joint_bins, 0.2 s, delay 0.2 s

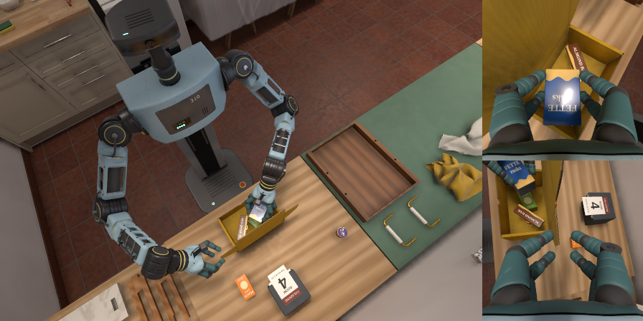R joints 39 41 -26 95 76 -82 33, 554 -183 230, 26 55 -79, 97 -15 21, 23, tips 19 -20 131, 19 20 131, -19 20 131, -19 -20 131. L joints 29 31 -44 108 50 -70 79, 487 31 139, 30 -52 -80, -86 -50 0, 47, tips 19 32 131, 19 -32 131, -19 -34 131, -19 33 131. Torso joints 750. Base. Camera 671 -71 1104, -39 16 -91, 54 84 -8

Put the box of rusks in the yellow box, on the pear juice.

128 128 128 128 128 128 128 53 128 128 128 128 128 128 128 128 128 128 128 128 128 128 128 127 128 128 128 109 128 128 128 128 128 128 128 129 128 128 128 128 128 128 128 128
